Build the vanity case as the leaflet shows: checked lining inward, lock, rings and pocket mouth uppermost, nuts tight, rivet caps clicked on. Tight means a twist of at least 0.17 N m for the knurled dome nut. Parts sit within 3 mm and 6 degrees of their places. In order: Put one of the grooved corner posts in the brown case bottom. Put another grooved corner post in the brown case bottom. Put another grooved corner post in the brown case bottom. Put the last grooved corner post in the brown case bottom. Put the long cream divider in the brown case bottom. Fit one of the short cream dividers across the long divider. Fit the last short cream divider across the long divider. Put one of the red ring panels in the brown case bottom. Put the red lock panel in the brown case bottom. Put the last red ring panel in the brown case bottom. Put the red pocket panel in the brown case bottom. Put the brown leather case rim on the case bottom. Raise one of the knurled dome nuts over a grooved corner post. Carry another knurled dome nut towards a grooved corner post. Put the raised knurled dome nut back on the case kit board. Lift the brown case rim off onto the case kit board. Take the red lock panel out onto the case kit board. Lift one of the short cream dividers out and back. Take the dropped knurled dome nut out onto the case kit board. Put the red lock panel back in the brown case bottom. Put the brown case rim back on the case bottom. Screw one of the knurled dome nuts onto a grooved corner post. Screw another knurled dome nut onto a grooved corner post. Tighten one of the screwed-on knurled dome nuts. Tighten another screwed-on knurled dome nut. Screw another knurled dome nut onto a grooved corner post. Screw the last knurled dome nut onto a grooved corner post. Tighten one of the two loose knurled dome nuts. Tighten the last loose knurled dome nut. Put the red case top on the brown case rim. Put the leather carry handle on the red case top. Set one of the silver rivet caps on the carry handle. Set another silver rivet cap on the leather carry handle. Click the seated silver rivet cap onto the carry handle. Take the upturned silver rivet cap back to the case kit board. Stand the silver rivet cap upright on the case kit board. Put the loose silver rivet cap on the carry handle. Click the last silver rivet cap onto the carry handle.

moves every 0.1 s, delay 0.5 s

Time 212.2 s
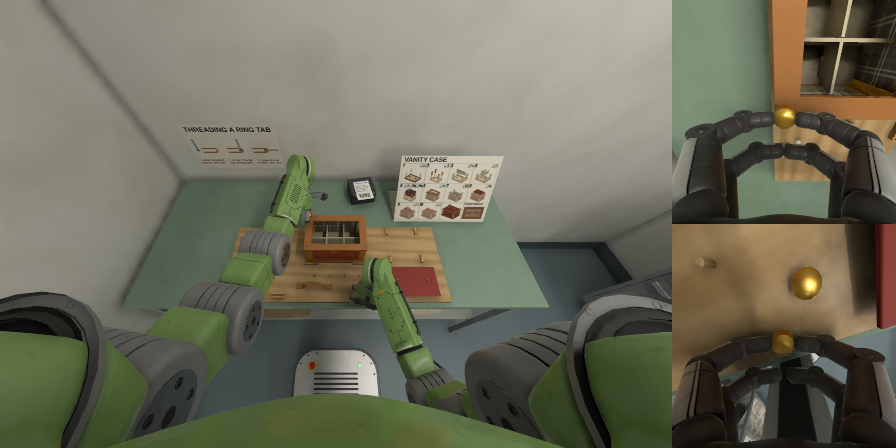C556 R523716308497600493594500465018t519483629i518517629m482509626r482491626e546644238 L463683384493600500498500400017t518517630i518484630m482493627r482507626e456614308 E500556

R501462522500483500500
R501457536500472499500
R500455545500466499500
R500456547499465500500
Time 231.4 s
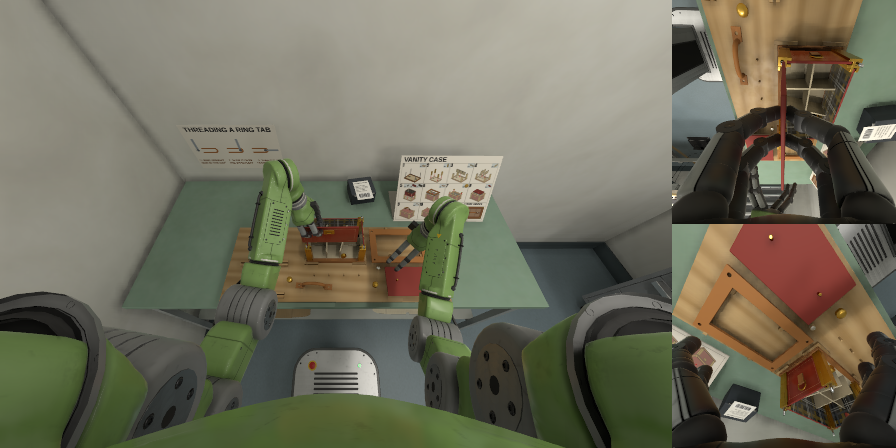C556 R559678344487598512429500430126t519407633i518593634m482593634r482408634e549640265 L475656351525597501501499600000t519506646i518492646m482492645r482506645e450619277 E500556

L450506509
L460512507
L468520506
L469532506500500501500
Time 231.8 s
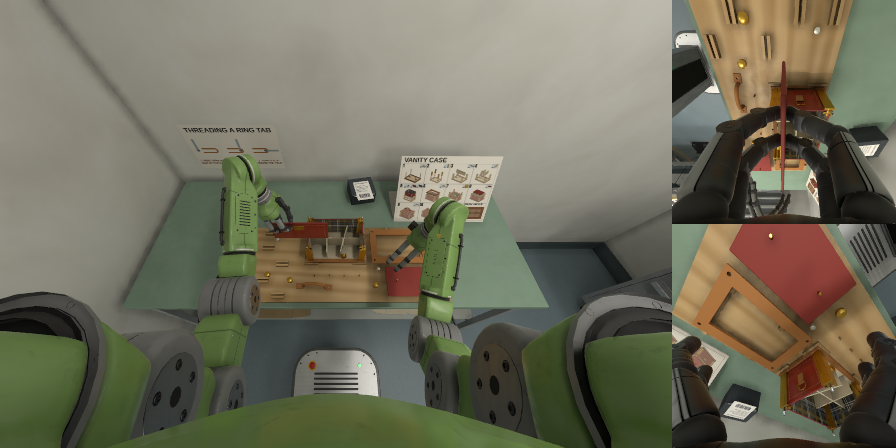C556 R560678344487598512429500430126t519407633i518593634m482593634r482408634e550640265 L445659358525597500502499600000t519506646i518492646m482492645r482506645e440614282 E500556

L466543506
L466547506501500501500
L470545505
L482534503
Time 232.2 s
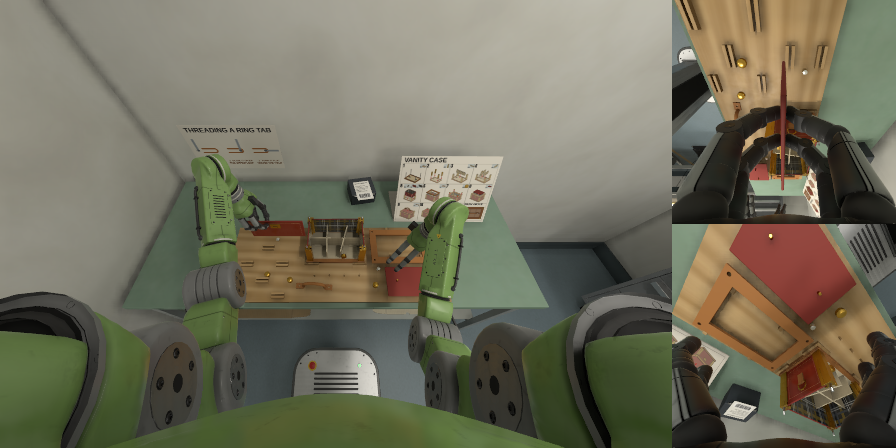C556 R560678344488598512429500430126t519407633i518593634m482593634r482408634e550640264 L427664361525597500502499600000t519506646i518492646m482492645r482506645e433613287 E500556

L493523501
L500511499
hold
L502499499
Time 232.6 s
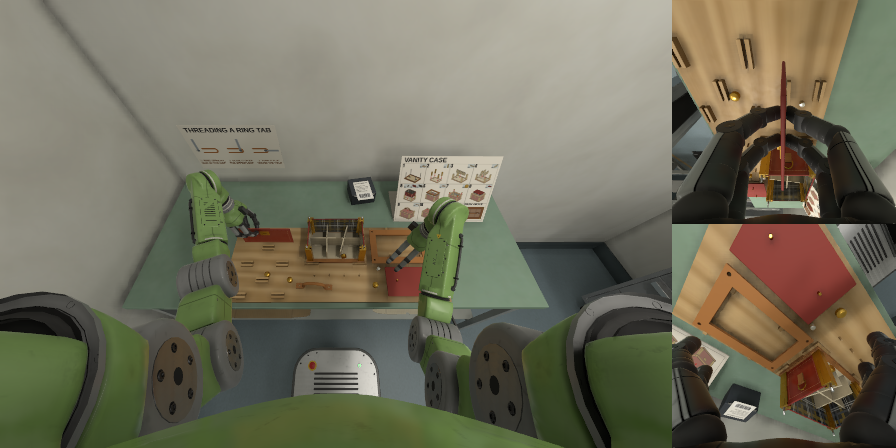C556 R560678343488598512429500430126t519407633i518593634m482593634r482408634e550640264 L413683364525597499502500600000t519506646i518492646m482492645r482506645e426616293 E500556

hold
hold
L500501499
L499503498500499499500
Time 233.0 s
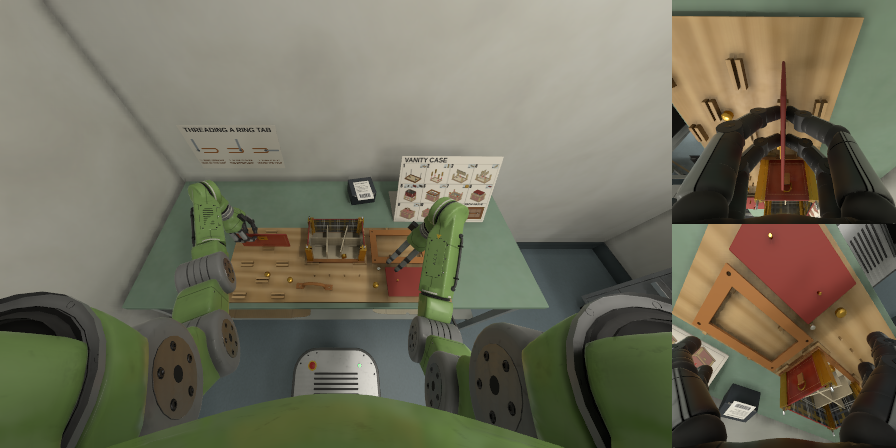C556 R560678343488598512429500430126t519407633i518593634m482593634r482408634e550640264 L411690365524597500502499600000t519506646i518492646m482492645r482506645e425617294 E500556

L500504498
L500504499500500499500
L501504499
L500504499
L500503499
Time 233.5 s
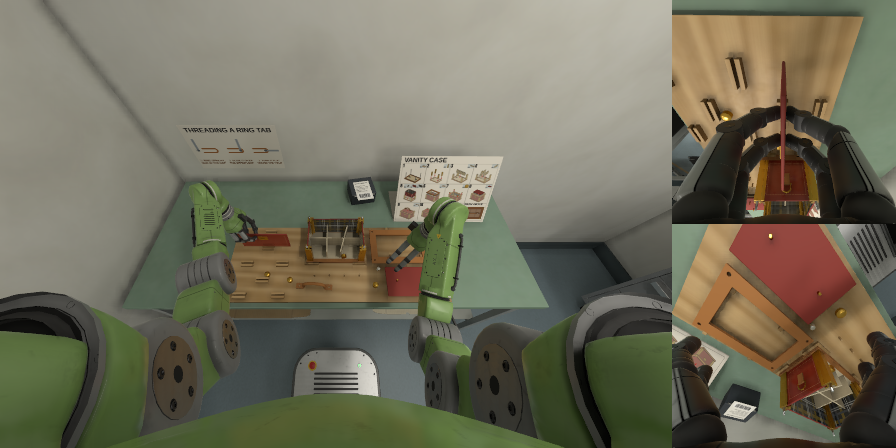C556 R560678343488598512429500430126t519407633i518593634m482593634r482408634e550640264 L411690365524597500502499600000t519506646i518492646m482492645r482506645e425618293 E500556

L500503499
L501504498
L501504498
hold
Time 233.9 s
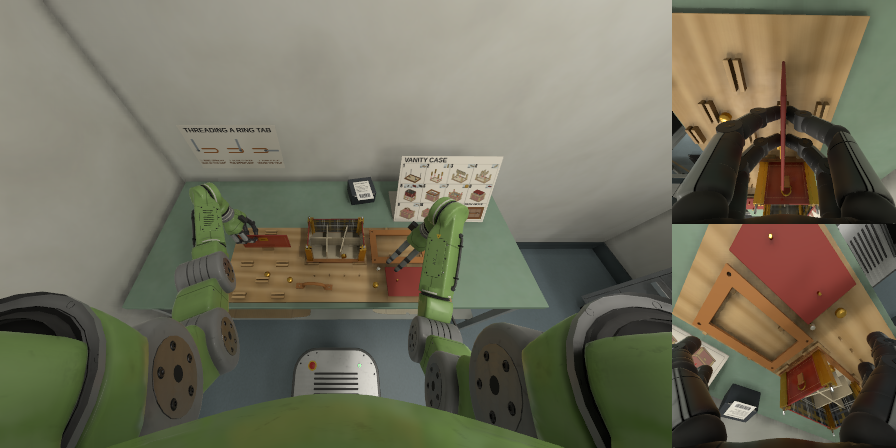C556 R560678343488598512429500430126t519407633i518593634m482593634r482408634e550640264 L411693365526597500502500600000t519506646i518492646m482492645r482506645e424618294 E500556

Lt500475484r500466475
hold
hold
Lt500487493i500521489m500519490r500481489
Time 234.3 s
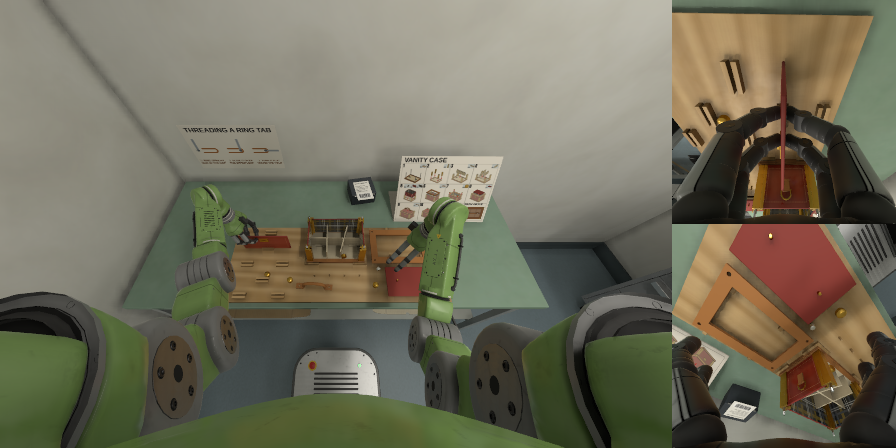C556 R560678343488598512429500430126t519407633i518593634m482593634r482408634e550640264 L411695365526597500502499600000t519506646i518492646m482492645r482506645e424618294 E500556

L500500499t500500501i500501500m500501500r500499500
Lt500501500i500499500m500499500r500501500
Lt500501500i500499500m500498500r500501500
Lt500501499i500499500m500498500r500501500
Lt500502499i500498499r500502499
Lt500509500i500492500m500492500r500508500
Lt500509500i500492500
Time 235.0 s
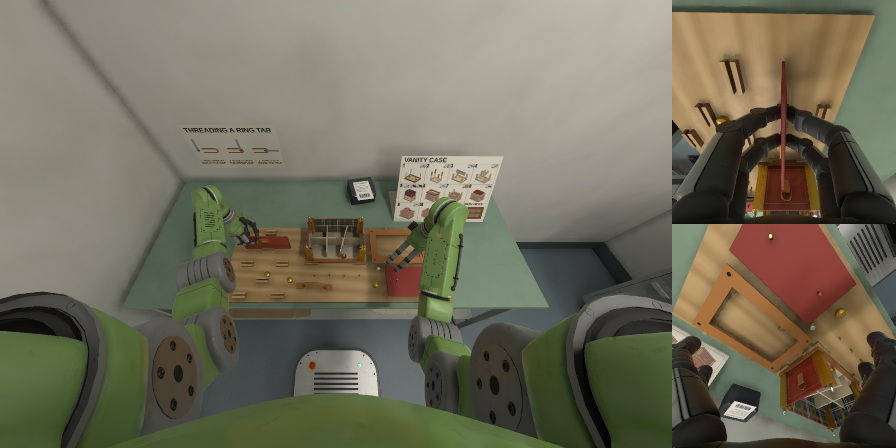C556 R560678344488598512429500430126t519407633i518593634m482593634r482408634e550640265 L411694365525597500502499600001t519507647i518491646m482491646r482508646e424618295 E500556

Li500495501m500495501
Lt500502500
hold
hold
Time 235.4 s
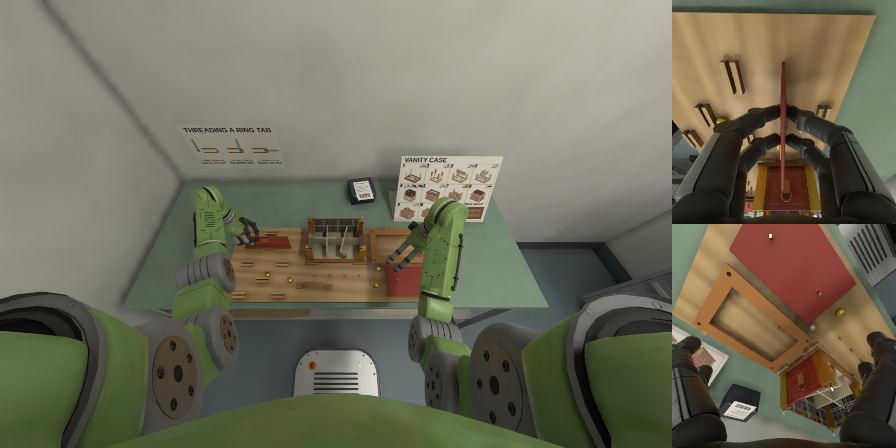C556 R560678344488598512429500430126t519407633i518593634m482593634r482408634e550640264 L411695365526597500502499600005t519510646i518488646m482489646r482510646e424618294 E500556

hold
hold
L501490499
L501476499
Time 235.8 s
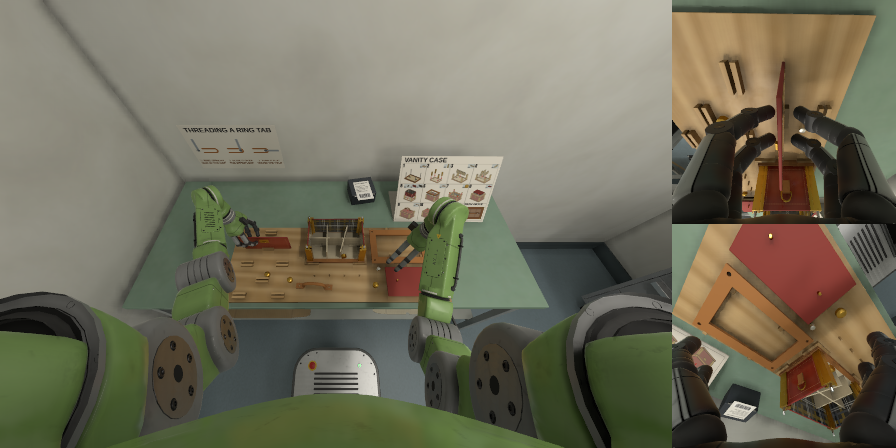C556 R560678344488598512429500430126t519407633i518593634m482593634r482408634e550640264 L411695365526597500502499600019t519518646i518482647m482483647r482517646e424618294 E500556

L513469498500494500500i500501500
L535472495500485500500
L554480493499478500500
R501500498500500500500 L565487493499474500500
R501500499 L570492493500471499500
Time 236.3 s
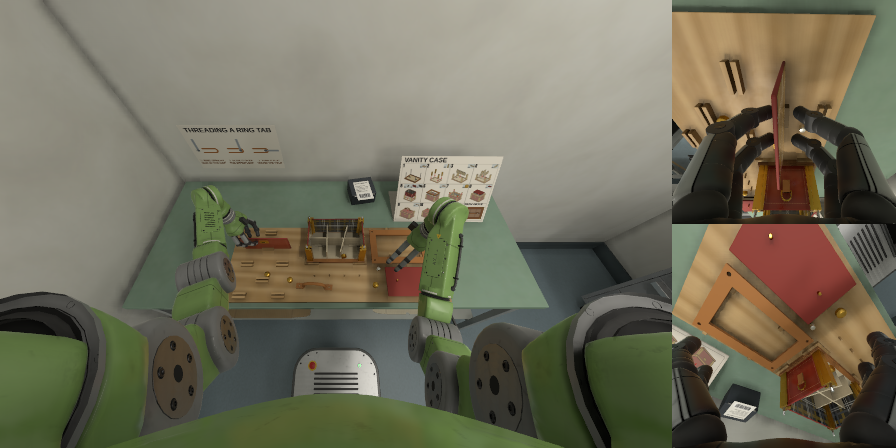C556 R560678343488598512429500430126t519407633i518593634m482593634r482408634e550640264 L411692364525597500501499600019t519517646i518482647m482483647r482517646e425618293 E500556

L570493493500470499500
L569494493500471499500
L568495493500472499500
L560498494500475499500
